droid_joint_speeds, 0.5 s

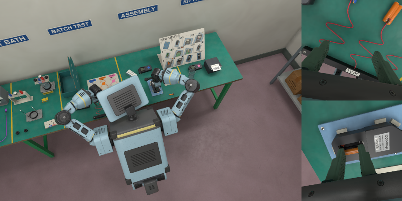R joints 4 132 43 115 120 -76 -42, 478 -280 53, 0 0 -100, 100 0 0, 24. L joints 2 139 54 117 -57 78 75, 461 208 84, 3 1 -100, 27 -96 0, 80. Torso joints 203. Base. Camera -466 37 1733, 44 -12 -89, -29 -96 -1

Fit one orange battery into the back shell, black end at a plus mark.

[-0.05, -0.01, -0.03, 0.04, -0.06, 0.07, 0.02, 0.88, 0.00, 0.01, 0.00, -0.01, 0.00, 0.00, 0.00, 0.27, 0.000, 0.000, 0.000, 0.000]
